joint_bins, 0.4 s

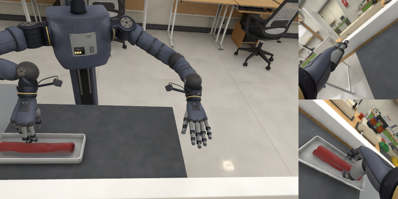R joints 95 60 -91 122 -123 86 -98, 520 -255 94, 0 0 -100, 95 -32 0, 46, tips 15 16 124, 24 77 125, 6 77 126, -10 40 66, -21 39 59. L joints 55 47 -40 83 62 -51 2, 703 298 80, 32 -12 -94, -88 32 -34, 28, tips 56 -104 74, 27 -144 97, 4 -150 106, -17 -142 102, -40 -123 85. Torso joints 616. Base. Camera 1142 -124 739, -68 35 -65, 38 92 9

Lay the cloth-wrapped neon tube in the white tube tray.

145 131 143 157 153 157 142 122 128 128 128 128 128 128 128 128 128 128 128 128 128 128 128 128 128 128 127 128 128 128 73 128 128 128 128 128 128 128 128 128 128 128 128 128 128 128 128 128 128 128
